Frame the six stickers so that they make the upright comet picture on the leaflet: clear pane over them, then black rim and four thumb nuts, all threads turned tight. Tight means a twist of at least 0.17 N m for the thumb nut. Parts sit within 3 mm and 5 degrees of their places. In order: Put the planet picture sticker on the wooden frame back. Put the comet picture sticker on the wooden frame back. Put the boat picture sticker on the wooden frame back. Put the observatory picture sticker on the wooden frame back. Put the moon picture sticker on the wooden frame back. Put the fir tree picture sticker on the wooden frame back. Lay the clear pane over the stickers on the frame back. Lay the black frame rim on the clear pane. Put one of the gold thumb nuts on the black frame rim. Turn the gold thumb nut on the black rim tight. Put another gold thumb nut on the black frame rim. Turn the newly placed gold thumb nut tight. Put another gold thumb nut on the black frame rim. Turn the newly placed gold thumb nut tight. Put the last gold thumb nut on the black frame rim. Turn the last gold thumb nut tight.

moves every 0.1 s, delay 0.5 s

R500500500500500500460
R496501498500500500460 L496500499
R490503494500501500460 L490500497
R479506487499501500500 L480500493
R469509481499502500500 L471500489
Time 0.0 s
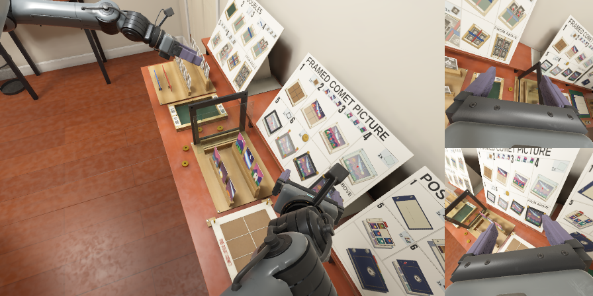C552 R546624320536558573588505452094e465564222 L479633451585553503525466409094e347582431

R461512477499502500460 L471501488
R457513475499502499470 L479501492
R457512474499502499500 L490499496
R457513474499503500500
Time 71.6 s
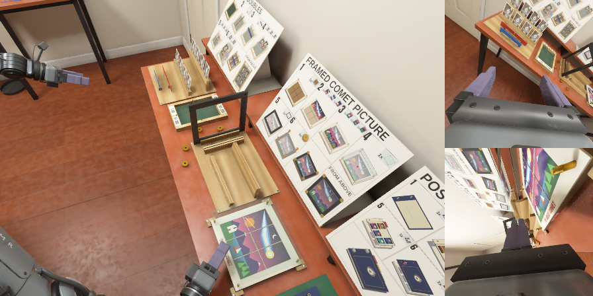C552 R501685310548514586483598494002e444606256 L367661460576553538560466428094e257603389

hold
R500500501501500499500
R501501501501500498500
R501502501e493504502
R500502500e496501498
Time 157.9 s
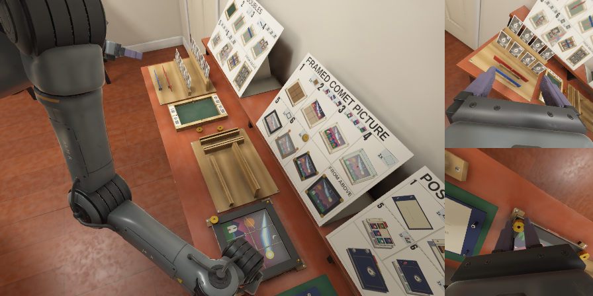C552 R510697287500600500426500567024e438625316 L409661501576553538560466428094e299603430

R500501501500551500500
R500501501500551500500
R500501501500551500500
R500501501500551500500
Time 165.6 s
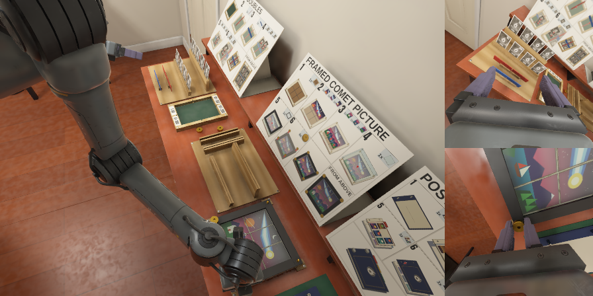C552 R510697287499600500598501518024e438627339 L409661501576553538560466428094e299603430

hold
R500499499500492500500
R500499499500482500500
R500499500500467500500
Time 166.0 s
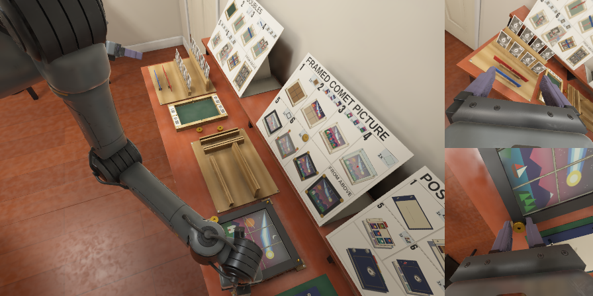C552 R510697288500600500598500517031e438627340 L409661501576553538560466428094e299603430

R500500500500453501500
R500500499500447501500
R500500499500446500500e503501486
R500501500501447500500
R499500500501447500500
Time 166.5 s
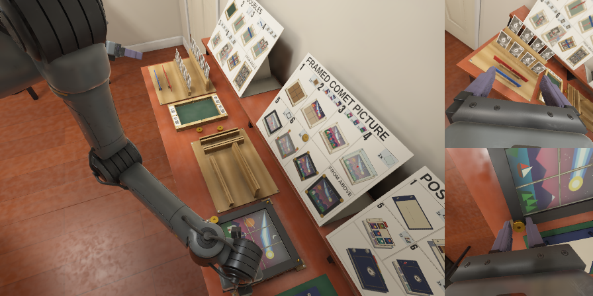C552 R510697287500600500593500537031e438627339 L409661501576553538560466428094e299603430

R500500500500447500500
R500500500500447500500
R500500500500447500500e501495470
R501500500501447500500
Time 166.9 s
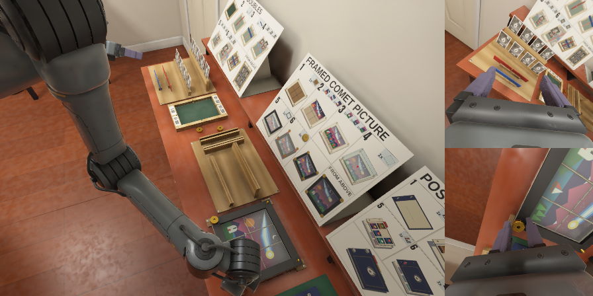C552 R510697287500600499547501588031e438627334 L409661501576553538560466428094e299603430

R500500499500447501500
R500500500500446500500
R500500501501446500500e495487464
R500500500501447500500
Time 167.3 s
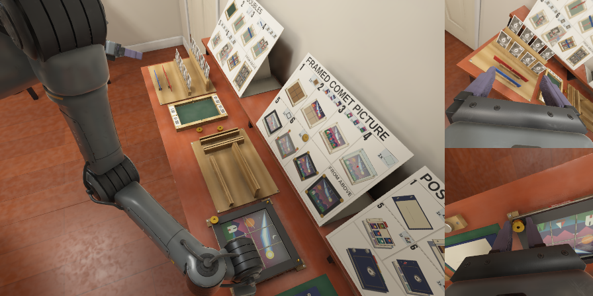C552 R510697287500600499467501594031e439627326 L409661501576553538560466428094e299603430

R500500500500447500500e498485468
R500500500500447500500
R500500500501447500500e501483471
R500500500501447500500
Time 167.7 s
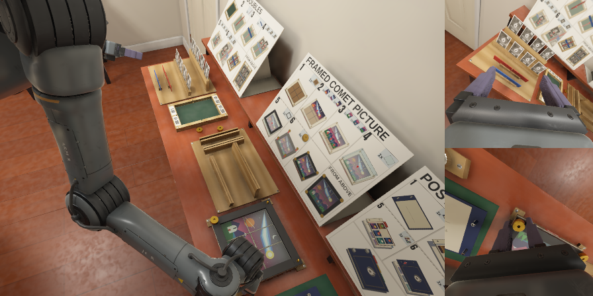C552 R510697287500600499404501528031e436621305 L409661501576553538560466428094e299603430

R500500500500446500500e504482474
R500500500500446500500
R500500500501447500500e507481476
R500499500501450500486
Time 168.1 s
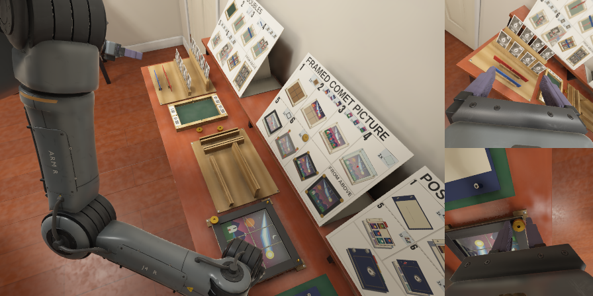C552 R510697287500600500414500449031e436614291 L409661501576553538560466428094e299603430

R500499500500468499500
R500500500500489499500
hold
hold
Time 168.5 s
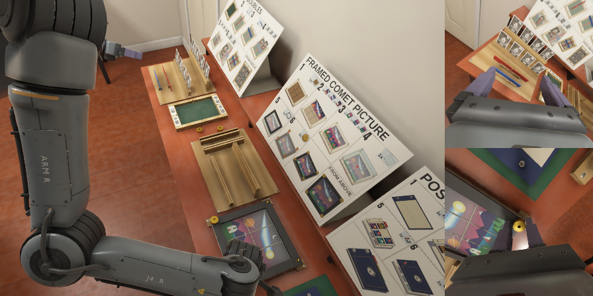C552 R510697287500600500480500402031e439605280 L409661501576553538560466428094e299603430

hold
hold
R501500500500500500492
hold
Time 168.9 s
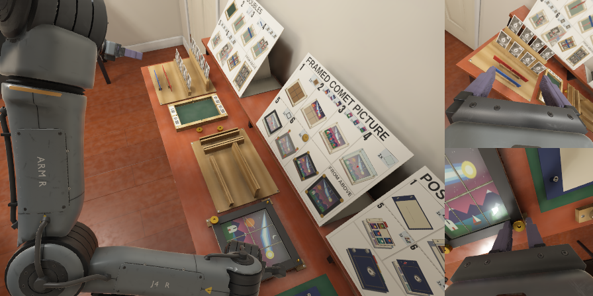C552 R509697287500600500519500402030e440602276 L409661501576553538560466428094e299603430

hold
R501500500500521500500e497510511
R501500500500543500500
R500500501500550500500
R500500500500550500500e493519524
R501500500500550500500
R500500500500550500500e496518526
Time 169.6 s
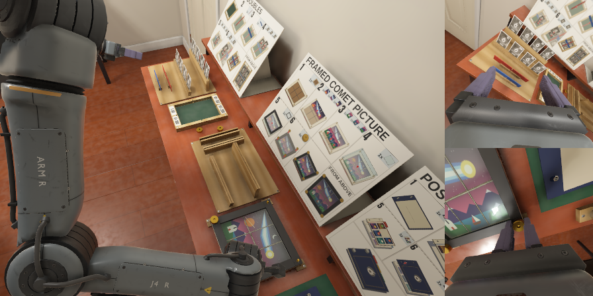C552 R510697287500600500514500401024e440602276 L409661501576553538560466428094e299603430

R500500500500550500500
R500500500500550500500e499516528
R500500500500550500500
R500500500500550500500e502514531
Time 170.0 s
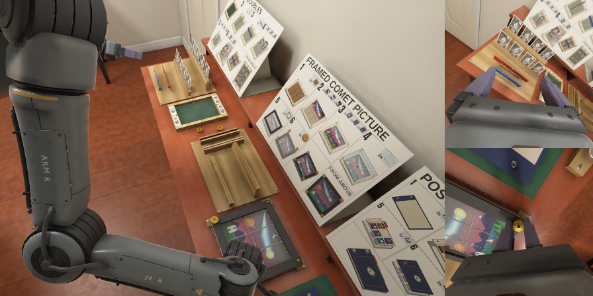C552 R510697287500600500442500419024e437610285 L409661501576553538560466428094e299603430

R500500500500550500500
R500500500500550500500e504512534
R500500500500550500500
R500500500500550500500
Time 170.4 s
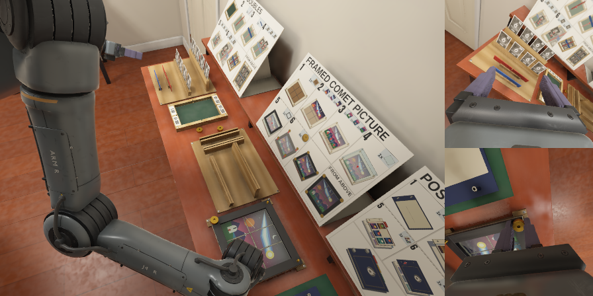C552 R510697287500600500400500492024e436619300 L409661501576553538560466428094e299603430

R499500500500550500500
R499500500500550500500
R499500500500550500500
R499500500500550500500
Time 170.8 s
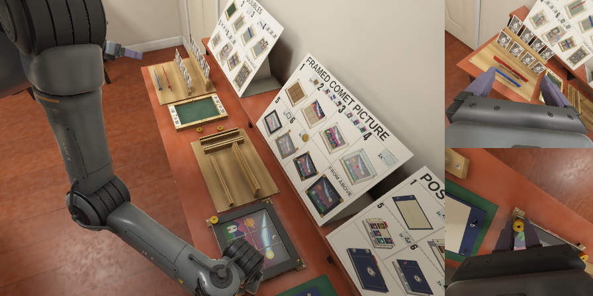C552 R510697287500600500424500564024e438624315 L409661501576553538560466428094e299603430

R499500501500550500500
R499500501500550500500
R499500501500549500500
R499500501500546500500
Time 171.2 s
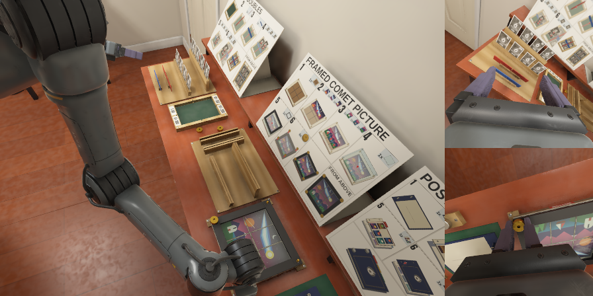C552 R510697287500600500491500600024e439627328 L409661501576553538560466428094e299603430

R499500501500529500500
hold
hold
R499500501500506500490
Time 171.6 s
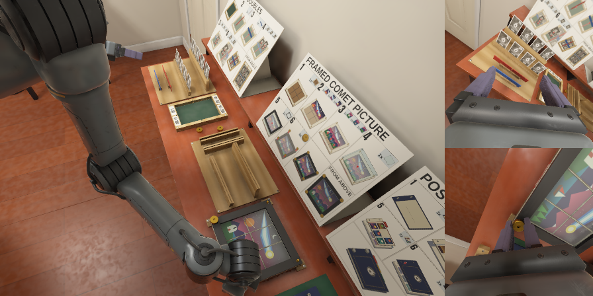C552 R510697287500600500562500578024e438627335 L409661501576553538560466428094e299603430

R499500501500513500500
R500500501501516500500
R500500501501517500500
R500500501500518500500
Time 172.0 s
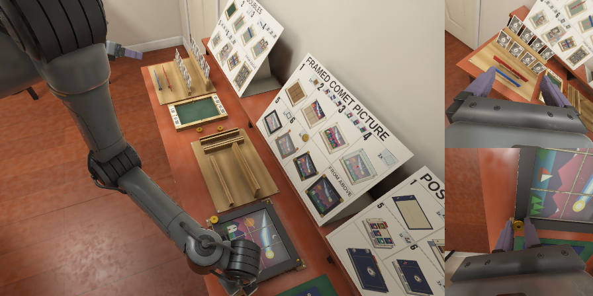C552 R510697287500600500580500559024e438627337 L409662501576553538560466428094e299603430

R500500501500518500500
R500500501500518500500
R500500501500518500500
R500500501500518500500
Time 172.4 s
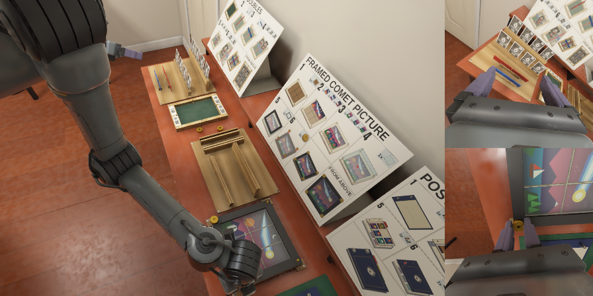C552 R510697287500600500592500539024e438627338 L409661501576553538560466428094e299603430

R500500500500518500500
R500500499500518500500
R500500499500518500500
R500500500500518500500
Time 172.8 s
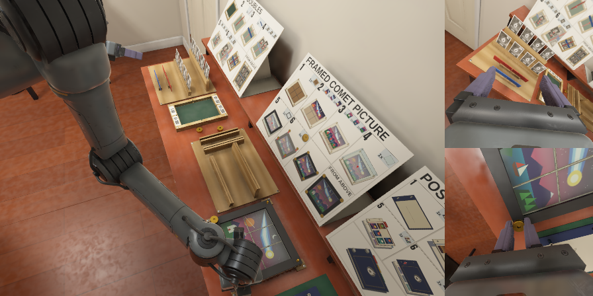C552 R510697287500600500599500512024e438627340 L409661501576553538560466428094e299603430

R500500500500518500500
R500500500499518500500
R500500500499519500500
R500500500500519500500
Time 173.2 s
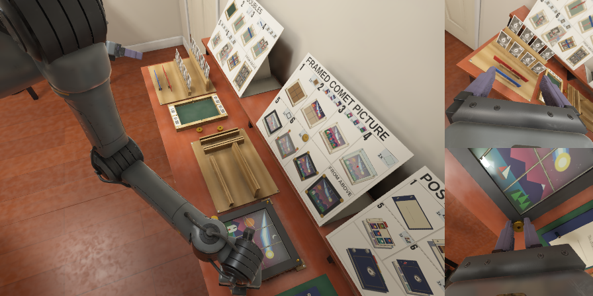C552 R510697287500600501599500484023e438627341 L409661501576553538560466428094e299603430

R500500500500518500500
R500500500500514500500
R500500500500509500500
R500500500500507500500
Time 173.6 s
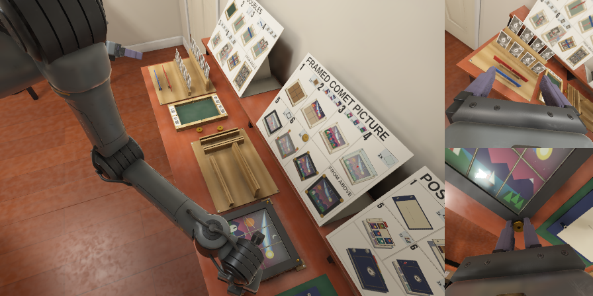C552 R510697287500600500591500458023e438627341 L409661501576553538560466428094e299603430

R500500500500507500500
R500500500500507500500
R500500500500507500500
hold
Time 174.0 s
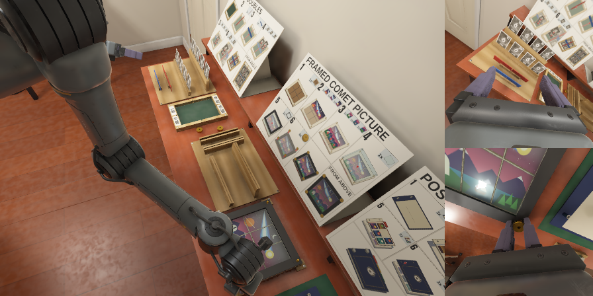C552 R510697287500600500581500441023e439627342 L409661501576553538560466428094e299603430

hold
R500500500500501500510
R500500500500501500507
hold
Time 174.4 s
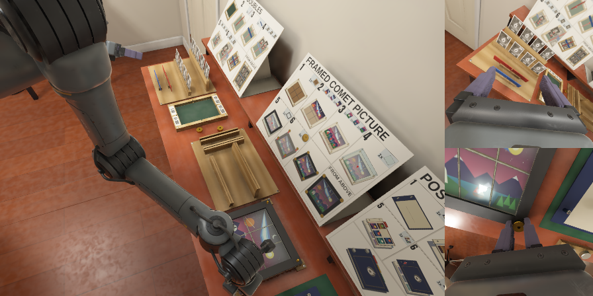C552 R510697287500600500575500434024e439627342 L409661501576553538560466428094e299603430

hold
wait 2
R500500500500497500500
R500500500500478500500
R500500500500459500500
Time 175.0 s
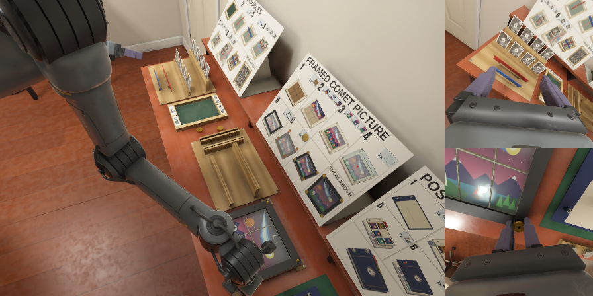C552 R510697287500600500574500433031e439627342 L409661501576553538560466428094e299603430

R500500500500451500500
R499500500500449500500
R500500499500449500500
R500500499500450500500
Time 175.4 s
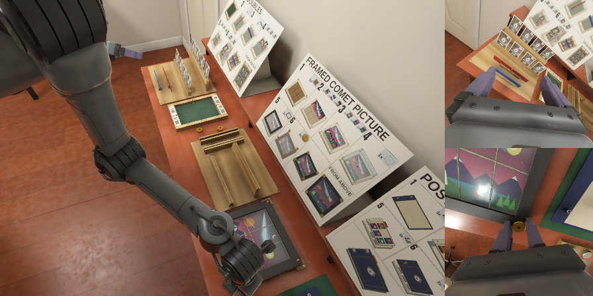C552 R510697287500600500583500444031e439627342 L409661501576553538560466428094e299603430

R500500500500450500500e502501490
R500500500500449500500
R500500499500449500500
R500500500501450501500
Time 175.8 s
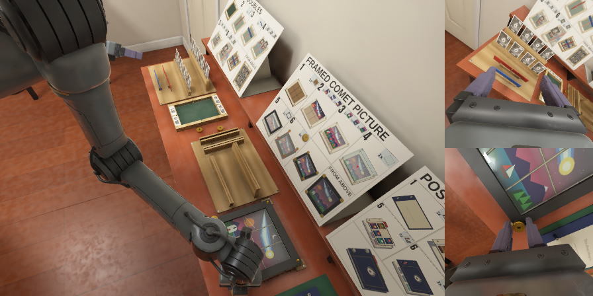C552 R510697287500600500598500518031e438627340 L409661501576553538560466428094e299603430

R500500500501450501500
R500500500500450500500
R500500500500450500500
R500500500501449500500e502497475
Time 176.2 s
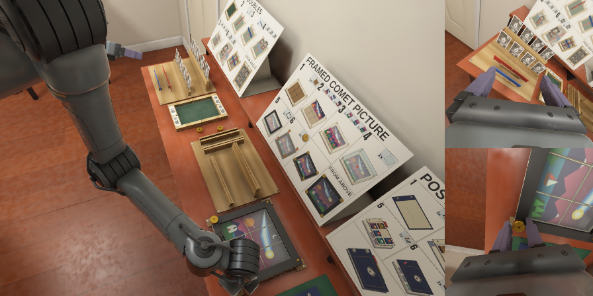C552 R510697287500600499557501582031e438627335 L409661501576553538560466428094e299603430

R501500500501450500500
R501500499500450500500
R500500500500450500500
R499500500501450500500
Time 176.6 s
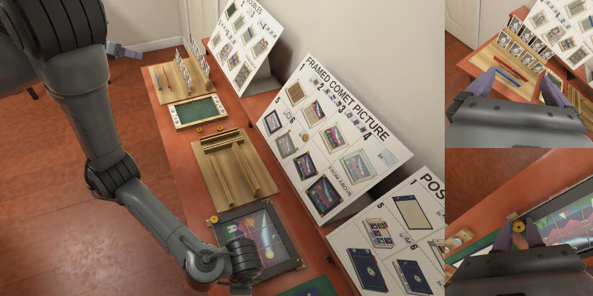C552 R510697287500600499491501600031e438627330 L409661501576553538560466428094e299603430

R500500500501450500500e497488467
R500500500500453500500
R500500501500471500500
R500500500
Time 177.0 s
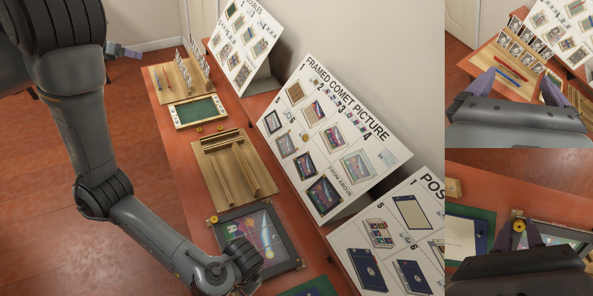C552 R510697287500600499418501557031e437624313 L409661501576553538560466428094e299603430

hold
R500500500500500500486
hold
hold
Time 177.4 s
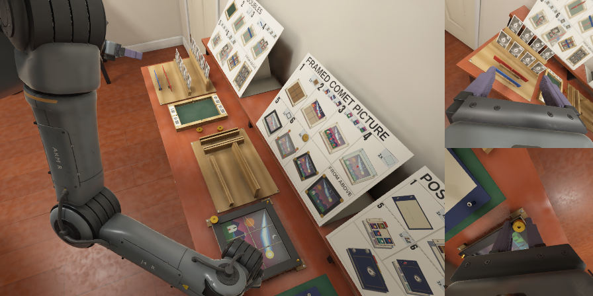C552 R510697287500600500400500496031e436619300 L409661501576553538560466428094e299603430

hold
hold
hold
R500500500500504500492
R500500500500521500500e502507515
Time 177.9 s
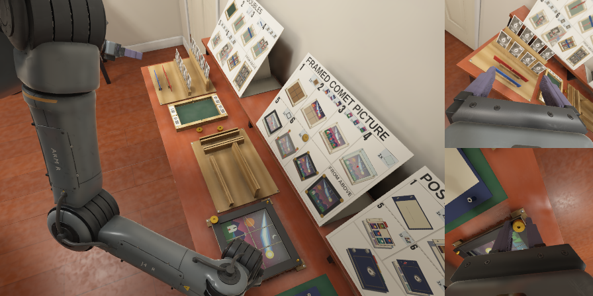C552 R510697287500600500400500495028e436619300 L409661501576553538560466428094e299603430

R501500500500539500500
R501500501500546500500
R501500500500547500500e504511533
R500500500500547500500
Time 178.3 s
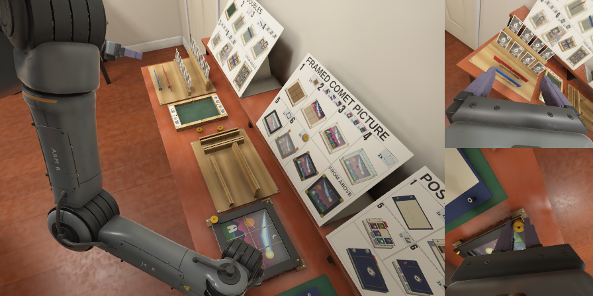C552 R510697287500600500400500496024e436619300 L409661501576553538560466428094e299603430

R500500500500548500500
R500500500499548500500
R500500500499548500500
R500500500500547500500
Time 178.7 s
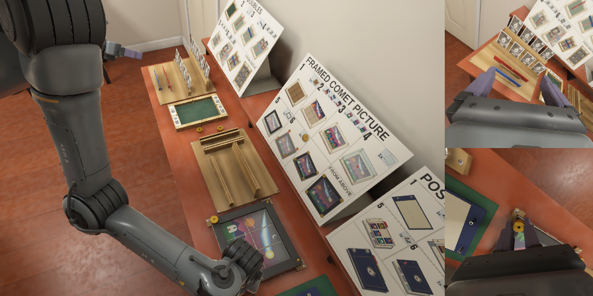C552 R510697287500600500414500550023e437622309 L409661501576553538560466428094e299603430

R500500500500547500500
R500500500500547500500
R500500500500548500500
R500500500500548500500
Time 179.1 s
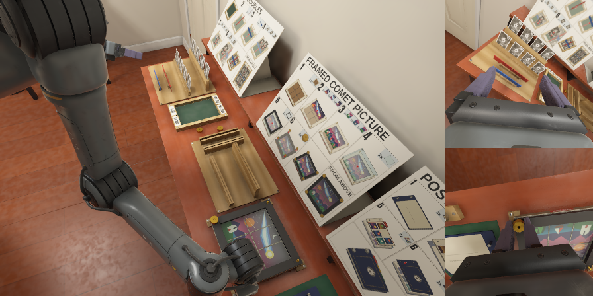C552 R510697287500600499478501598024e439626326 L409661501576553538560466428094e299603430

R500500500500544500500
R500500500500527500500
R500500500500509500500
hold
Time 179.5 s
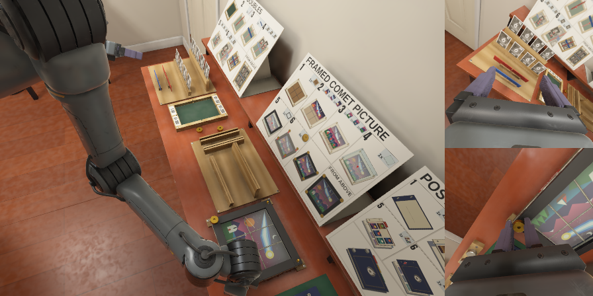C552 R510697287500600500549500587023e438627334 L409661501576553538560466428094e299603430

hold
R500500500500507500500
R500500500500514500500
R500500500499517500500
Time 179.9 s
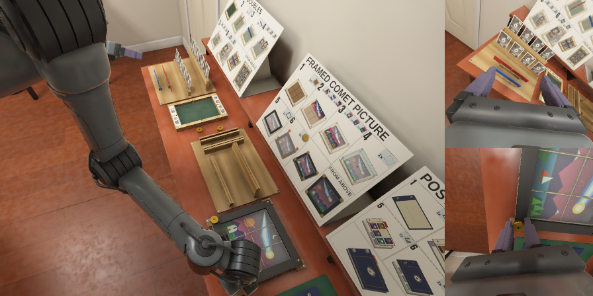C552 R510697287499600500580500560024e438627337 L409661501576553538560466428094e299603430

R500500500499518500500
R500500500500518500490
R500500500500517500500
R500500500500517500500
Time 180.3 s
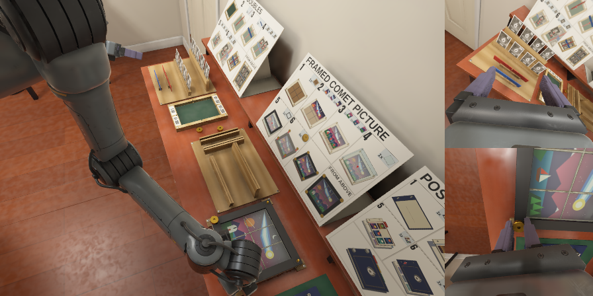C552 R510697287500600500584500554024e438627337 L409661501576553538560466428094e299603430

R500500500500519500500
R500500500500520500500
R500500500500518500500
R500500499500513500500
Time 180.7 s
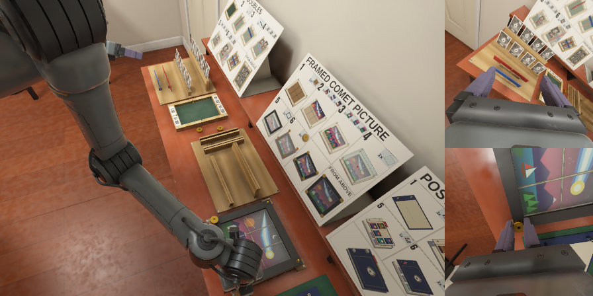C552 R510697288499600500596501529023e438627339 L409661501576553538560466428094e299603430

R500500499500509500500
R500500500500507500500
R500500500500507500500
R500500500500507500500
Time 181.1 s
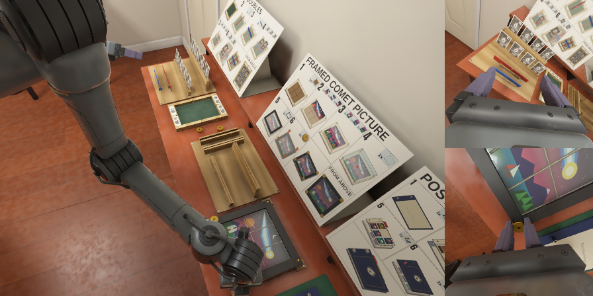C552 R510697288499600500600501499024e438627340 L409661501576553538560466428094e299603430

R500500500500507500500
R500500500500511500500
R500500500499516500500
R500500500499518500500
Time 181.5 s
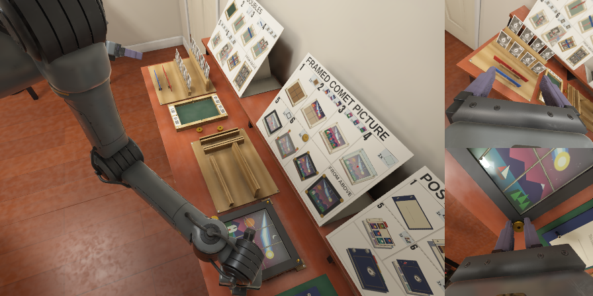C552 R510697287500600500599500488024e438627341 L409661501576553538560466428094e299603430

R500500500500518500500
R500500500500518500500
R500500500500518500500
R500500500500519500500
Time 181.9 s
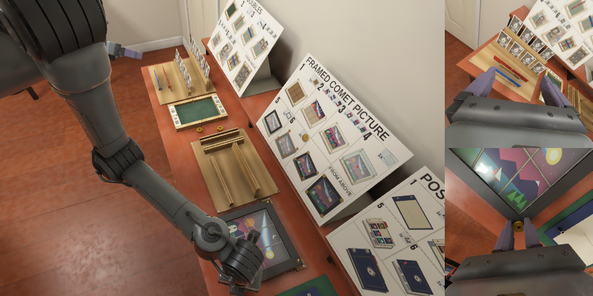C552 R510697287500600500596500471024e438627341 L409661501576553538560466428094e299603430

R500500500500499500500
hold
hold
hold
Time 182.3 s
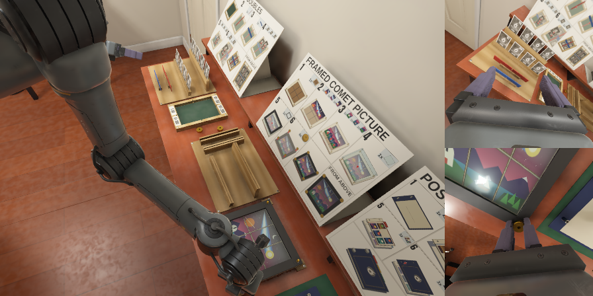C552 R510697287500600500586500449023e439627341 L409661501576553538560466428094e299603430

hold
R500500500500512500500
R500500500500524500500
R500500500500528500500
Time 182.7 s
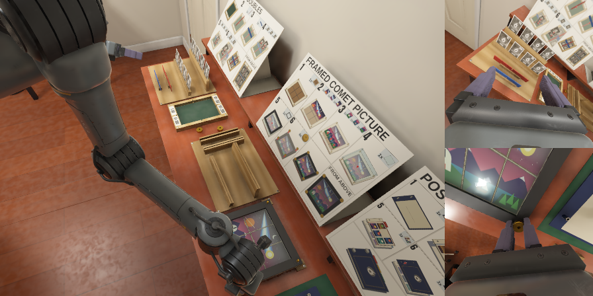C552 R510697287500600500585500447023e439627342 L409661501576553538560466428094e299603430

R500500500500526500510
R500500500500516500507
hold
hold
hold
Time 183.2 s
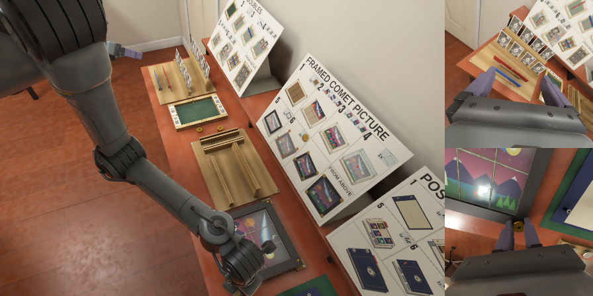C552 R510697287500600500567500426024e440627342 L409661501576553538560466428094e299603430

hold
R500499500
R500496501500495500500
R500493501500490500500
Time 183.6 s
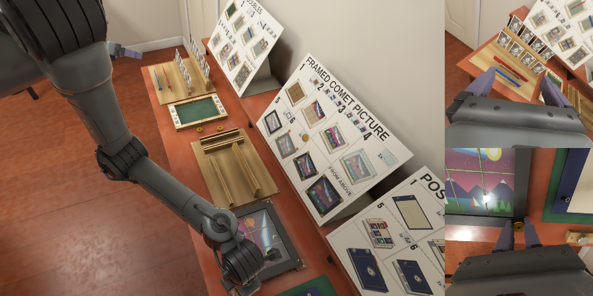C552 R510697287500600500556500417031e441627342 L409661501576553538560466428094e299603430

R500494500500493500500
hold
R500500501e495500498
Re494500497
hold
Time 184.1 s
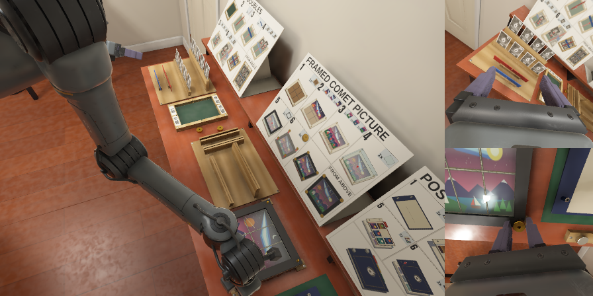C552 R510696288500600500561500420031e440627342 L409661501576553538560466428094e299603430

hold
Re501500495
hold
Re502500493
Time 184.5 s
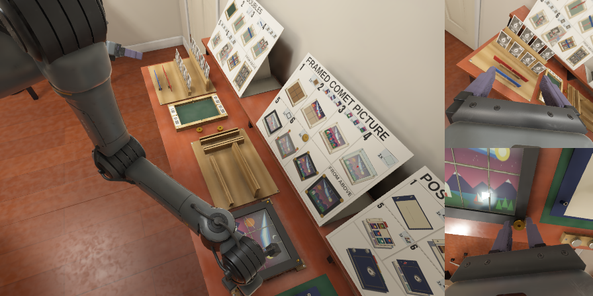C552 R510695288500600500564500423031e438627341 L409661501576553538560466428094e299603430

hold
Re504501490
R499499503500496500511
R496493510500483500500e501500501
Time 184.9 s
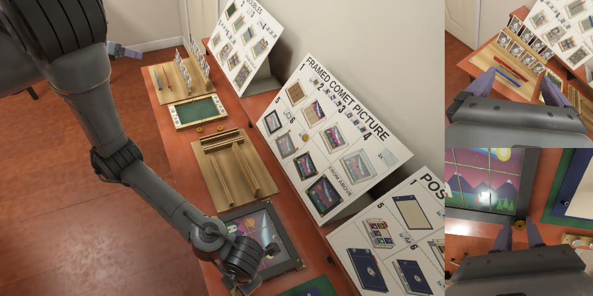C552 R510695288500600500564500423031e438627339 L409661501576553538560466428094e299603430

R494490524500470500500
R492494536500464500500
R490498545501462501500
R488500548501461501500e481498502
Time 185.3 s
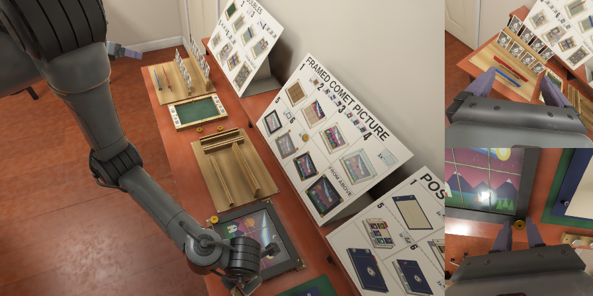C552 R510695288500600500564500423031e439627336 L409661501576553538560466428094e299603430

R489500550500460500500e479497489
R489500549500460500500e478496481
R489501551501459500500e480495480
R488502552501459501500e481494481
